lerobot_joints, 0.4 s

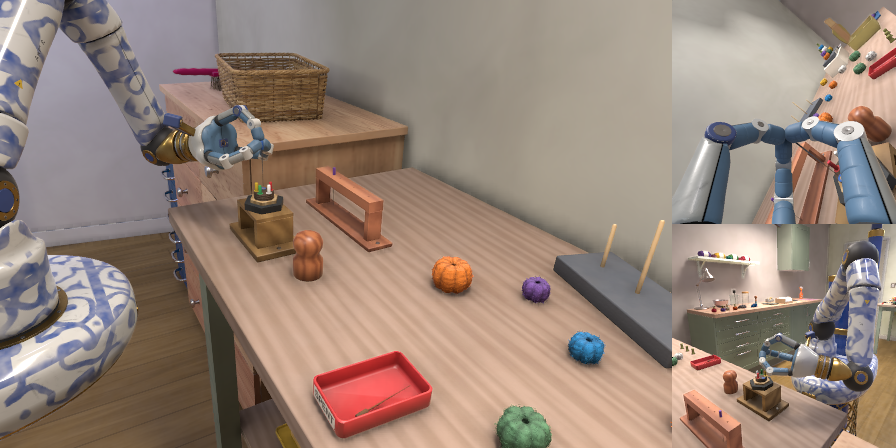R joints -52 37 -15 124 -78 98 -29, 456 14 172, 42 -88 21, -2 -24 -97, 1, tips 0 -7 132, 9 5 133, -8 4 133. Torso joints 458. Base. Camera 135 -683 391, 50 75 -43, 84 -54 3
{"j1.pos": -52.4, "j2.pos": 36.7, "j3.pos": -15.3, "j4.pos": 123.8, "j5.pos": -77.7, "j6.pos": 98.0, "j7.pos": -29.2, "grip.pos": 1, "thumb_x.pos": 0.0, "thumb_y.pos": -6.9, "thumb_z.pos": 131.6, "index_x.pos": 8.7, "index_y.pos": 4.8, "index_z.pos": 132.8, "middle_x.pos": -7.8, "middle_y.pos": 4.0, "middle_z.pos": 132.9, "t1.pos": 457.6, "forward.pos": 0.0, "left.pos": 0.0, "turn_left.pos": 0.0}

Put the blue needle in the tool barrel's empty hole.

{"j1.pos": -52.2, "j2.pos": 37.3, "j3.pos": -15.2, "j4.pos": 123.7, "j5.pos": -77.7, "j6.pos": 97.8, "j7.pos": -28.7, "grip.pos": 0, "thumb_x.pos": 0.0, "thumb_y.pos": -4.4, "thumb_z.pos": 129.7, "index_x.pos": 3.8, "index_y.pos": 3.4, "index_z.pos": 129.7, "middle_x.pos": -3.7, "middle_y.pos": 2.7, "middle_z.pos": 130.8, "t1.pos": 457.6, "forward.pos": -0.1, "left.pos": 0.1, "turn_left.pos": 0.0}
